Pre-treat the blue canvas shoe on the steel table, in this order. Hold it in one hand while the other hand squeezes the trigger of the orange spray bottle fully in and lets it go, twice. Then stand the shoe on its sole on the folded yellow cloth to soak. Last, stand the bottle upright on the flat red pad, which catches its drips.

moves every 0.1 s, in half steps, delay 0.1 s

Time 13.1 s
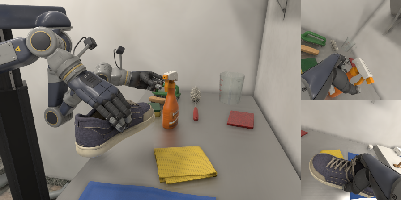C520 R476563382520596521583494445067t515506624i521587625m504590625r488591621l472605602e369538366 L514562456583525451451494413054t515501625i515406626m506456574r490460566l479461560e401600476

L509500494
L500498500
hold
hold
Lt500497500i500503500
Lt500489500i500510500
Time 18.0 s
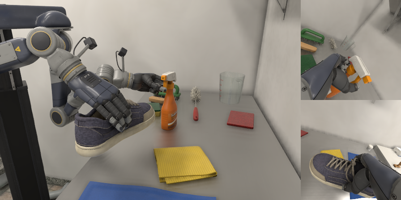C520 R476563382520596521583495445067t516507624i521587625m504590625r488591621l473605602e369538366 L516563452584525451451494413033t514487624i516421626m506456573r490460565l479461558e404600477

Lt507459486i505542483m500500497r500500497l500500498
Lm500500497r500500497l500500498
Lm500500497r500500497l500500498
L496496501498500499500i506542484m500500497r500500497l501499498
hold
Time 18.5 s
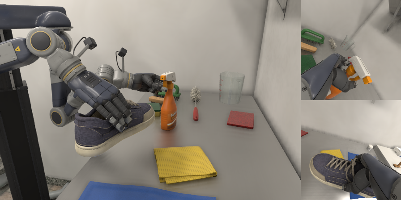C520 R476563382520596521583495445067t516506624i520587625m504589625r488591621l473605602e369538366 L515563452584525451451494413027t513482624i515424625m506456568r490460560l479460555e404600477

Rl499499501 Lm500500497r500499498l500499498
hold
hold
L496496499t504479496i502523495
Lt499500500i500501500m500500501r500500501l500500501
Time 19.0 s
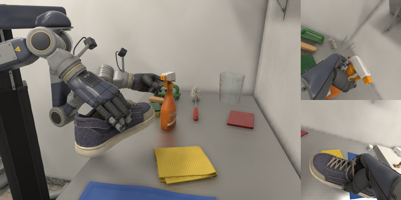C520 R476563382520596521583495445067t516506624i520587625m504589625r488590621l472606601e369538366 L515563452584524451451494413027t513482624i515424625m506456564r490459558l479459552e404600477

L495496497t500501500i500498500
L493496498t500501500i500498500
L494500500t500498499i501501500
L496500499t500503499i501497500m500500503r500501502l500500501
L495500497t501511499i501487500m500500505r500500503l500500502
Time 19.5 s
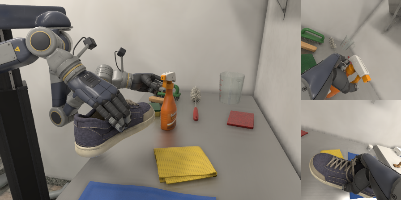C520 R476563382520595522583494445067t516506624i520587625m504589625r488590621l472606601e369538366 L515563451584524451451493413040t513491624i515417625m506456565r490459559l478459553e404600477

L495498497t502517499i501482499m500500506r500500504l500500503
Lt502513500i500487499m500500505r500500504l500500502
L496498499t501504501i500496500m500500504r500500504l500500502
Lt500498501i499501501
R497496503 L494498502i500504501l501502503
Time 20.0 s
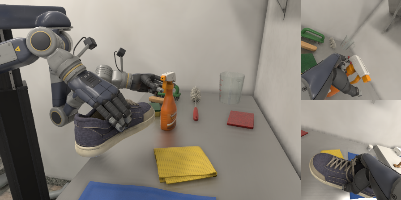C520 R476563382520596521583494445067t516506624i520587625m504589625r488590621l472606601e369538366 L514563450584524451451493413064t515506624i516399625m506456574r491460565l478459557e404600477

R499502519500496500500 L482494509t500498500i500504500
R502508539500490500500 L467490517l500501501
R505514557498484501500t500544490i501477498 L457488524
R506518571498480499500 L453484527
R509522582498478499500 L457486524
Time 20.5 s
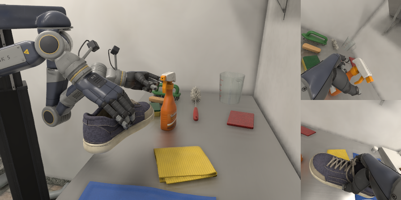C520 R477566392518596522588495453067t516506624i521587625m504589625r488590621l472606601e371539369 L508561454584524451451493413059t515504624i515403625m506456574r491460566l478461559e397599476

R511524588498476499500e527506530 L462490520
R510528586496476499500e525504531 L469490515
R510528578498480499500 L478492512
R506534561498484501500 L487496507500500500500
R503544543498488501500
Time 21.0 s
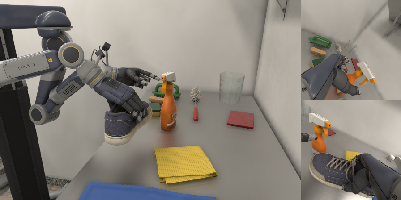C520 R481574414513596523596493473067t516506624i521587626m504589625r488590621l472606601e378542377 L500558459584524451451493413059t515504624i515403625m506456574r491460566l478461559e385596473

R500548525499494498500 L496498499
R499546511501496498500
R497538503
R496532499
R496524501e498508501
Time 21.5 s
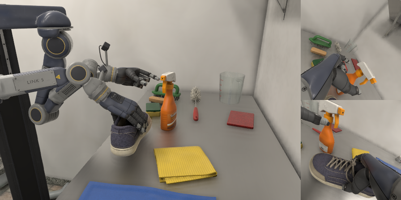C520 R482587419512597523597493478067t516506624i521587626m504589625r488590621l472606601e378549381 L500558459584524451451493413059t515504624i515403625m506456574r491460566l478461559e385596473

R496516501e500502500
R498506501
hold
Rt499544489r500493500l501497502
hold
hold
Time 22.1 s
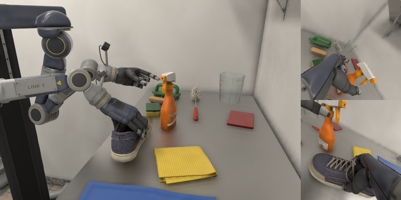C520 R482591419512597523597493478067t516506624i521587626m504589625r488590621l472606601e378550381 L500558459584524451451493413059t515504624i515403625m506456574r491460566l478461559e385596473

hold
L498500501
hold
L497500503
hold
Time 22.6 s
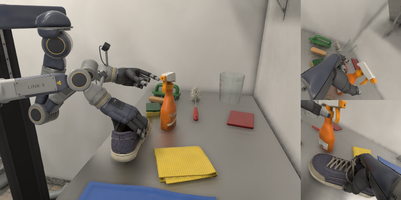C520 R482591419512597523597493478067t515506624i521586626m504589625r488590622l473605602e378550381 L500559459584524451451493413059t515504624i515403625m506456574r491460566l478461559e385596473

L496498501
hold
Li500499500m500500501
Lt500502500i501497500m499499512r499500503l501500502
Lt500505500i503494500m498488533r499499525l501502515
Lt500507499i505493499m498459546r497474551l499491538
Lt500506499m499446536r497447550l494458545
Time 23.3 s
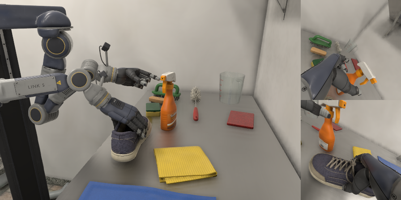C520 R482591419512597523597493478067t515506624i521586626m504589625r488590622l473605602e378550381 L500559459584524451451493413064t515506624i517399625m505455591r490461574l479462564e385596473

Rt500545490i499478497l499498501 Lm500458514r498438526l492438526
Lm500475501r500460504
Lm500488499r501482497l499475493
Ll500490495
hold
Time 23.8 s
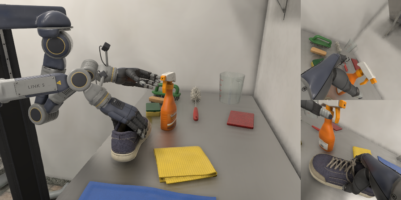C520 R482591419512597523597493478067t514506624i520586625m504589625r487590622l472604602e378550381 L500559459584524451451493413096t515512623i521395624m504395625r487395622l472401605e385596473

hold
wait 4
Rt502543491i500479498m501487498l499499501
R496498501t500521499i500490500m500494500r500497500
Rt499500500i500501500m500501500r500501500l500499500
Rt499499500i500502500m500502500r500502500l500501499
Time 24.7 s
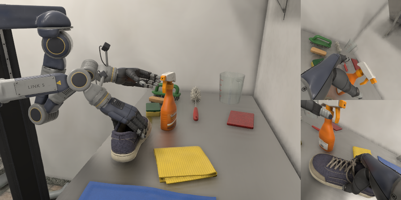C520 R482591419512597523597493478067t515505624i520586626m504589625r487590622l471605602e378550381 L500559459584524451451493413096t515512623i521395624m504393625r488393621l472395602e385596473

Rt499499500i500503500m500503500r500504500l501500500
Rt500497500i500504500m500505500r500505500l500503498
Rt501490499i500508500m500508500r500508500l500502499
Rt501486499i500515499m500514500r500509500
Rt501487498i501513498r500508500
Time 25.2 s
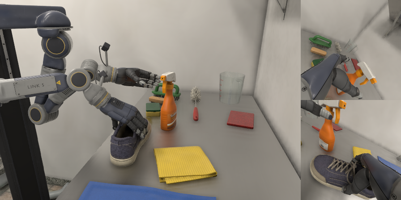C520 R482591419513596523597493478079t514499624i520592626m504595626r487597622l472603603e378550381 L500559459584524451451493413096t515512623i521395624m504393625r488393621l472395602e385596473

Rr500507500
Rt500498500
hold
hold
hold
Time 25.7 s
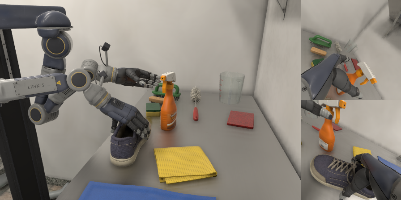C520 R482591419512596523597493478096t515486622i521605624m504606626r487607622l472604602e378550381 L500559459584524451451493413096t515512623i521395624m504393625r488393621l472395602e385596473

hold
hold
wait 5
L495500497502504501500
L494500491507508502500
R498486501 L491500488513512501500
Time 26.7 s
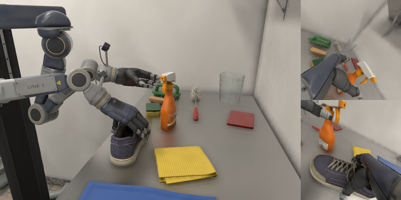C520 R482591419512596523597493478096t515487623i521605624m504606626r487607622l472604602e378550381 L499559458583526450450494414096t515512623i521395624m504393625r488393621l472395602e385596473

R498468501 L487502483517516502500
R496450501 L486502477520520505500
R496436499 L485502475522524506500
R496424491 L485502473522526506500
R491416482e504458484 L486504471524526506500
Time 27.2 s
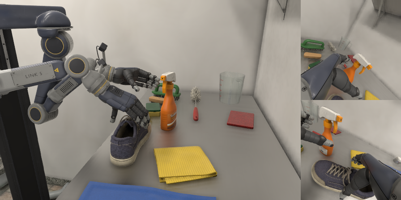C520 R482579419513596523597493478096t515487623i521605624m504606626r487607622l472604602e379546380 L496561452571539441435507425096t515512623i521395624m504393625r488393621l472395602e384595474

R483422461e493462473 L486504471524524504500
R477438438e480474464 L484502471524524504500
R471450423e473482460 L484502471524526506500
R469458415e471486460 L484504471524526506500
R470462417 L486504471524526506500
